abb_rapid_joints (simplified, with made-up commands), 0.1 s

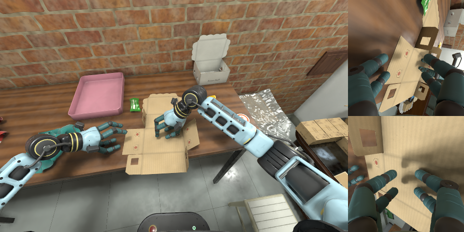R joints 43 19 -52 92 -113 81 -44, 454 35 27, -5 53 -85, 9 -84 -53, 30, tips 19 -23 131, 19 23 131, -19 23 131, -19 -23 131. L joints -23 54 5 126 -99 48 -38, 423 206 52, 47 -64 -60, 36 -49 80, 60, tips 19 38 131, 19 -38 131, -19 -38 131, -19 38 131. Torso joints 633. Base. Head -2 52. Camera 125 -1 547, 62 -2 -78, -3 -100 0
T_ROB_R: MoveAbsJ [42.7,18.7,-52.1,91.6,-113.3,81.2,-43.8], v10, fine, tool0;
T_ROB_R: g_MoveTo 29.7;
T_ROB_R: Set_thumb [18.6,-22.9,131.2];
T_ROB_R: Set_index [18.6,23.0,131.2];
T_ROB_R: Set_middle [-18.6,22.7,131.1];
T_ROB_R: Set_ring [-18.6,-23.1,131.3];
T_ROB_L: MoveAbsJ [-22.6,54.4,4.9,126.1,-98.8,48.0,-38.4], v10, fine, tool0;
T_ROB_L: g_MoveTo 59.7;
T_ROB_L: Set_thumb [18.6,37.8,131.0];
T_ROB_L: Set_index [18.6,-38.1,130.9];
T_ROB_L: Set_middle [-18.6,-38.3,131.0];
T_ROB_L: Set_ring [-18.6,37.5,130.8];
Set_torso [632.8];
Set_base [0.0,0.0,0.0];
Set_head [-2.0,51.6];

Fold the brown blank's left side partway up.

T_ROB_R: MoveAbsJ [42.3,18.7,-52.2,90.9,-113.4,80.7,-44.4], v40, fine, tool0;
T_ROB_R: g_MoveTo 43.2;
T_ROB_R: Set_thumb [18.6,-23.0,131.2];
T_ROB_R: Set_index [18.6,36.9,133.2];
T_ROB_R: Set_middle [-18.6,37.7,133.1];
T_ROB_R: Set_ring [-18.6,-23.2,131.3];
T_ROB_L: MoveAbsJ [-23.1,53.8,3.4,125.5,-99.8,47.0,-39.2], v80, fine, tool0;
T_ROB_L: g_MoveTo 60.0;
T_ROB_L: Set_thumb [18.6,38.0,131.0];
T_ROB_L: Set_index [18.6,-37.9,131.3];
T_ROB_L: Set_middle [-18.6,-38.7,130.8];
T_ROB_L: Set_ring [-18.6,37.6,131.1];
